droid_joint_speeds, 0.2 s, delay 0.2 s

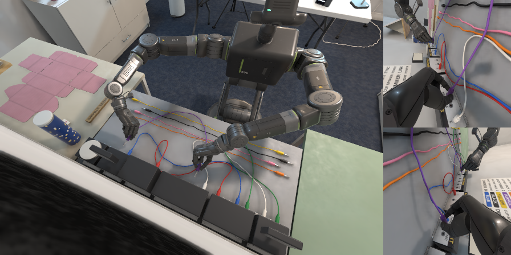R joints 116 74 -107 69 141 -53 -120, 621 -494 58, 66 -9 -75, 13 99 0, 2, tips 16 34 124, 16 59 126, 7 44 65, -10 43 57, -22 42 52. L joints 118 5 -112 74 89 -23 -31, 661 -135 58, 66 -5 -75, 8 100 0, 2, tips 15 -35 124, 16 -58 125, 7 -45 63, -10 -43 56, -22 -42 51. Torso joints 135. Base. Camera 870 -75 789, -46 -18 -87, -31 95 -3

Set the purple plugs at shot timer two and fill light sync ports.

[-0.01, -0.01, 0.00, -0.01, 0.01, 0.00, -0.01, 1.00, 0.000, 0.000, 0.000, 0.000, 0.000, 0.000, 0.000, 0.000, 0.000, 0.000, 0.000, 0.000, 0.000, 0.000, 0.000, -0.01, 0.00, 0.01, -0.02, 0.02, -0.01, -0.03, 1.00, 0.000, 0.005, 0.003, 0.000, 0.000, 0.000, 0.000, 0.000, 0.000, 0.001, 0.001, 0.006, 0.000, 0.000, 0.000, 0.000, 0.000, 0.000, 0.00]
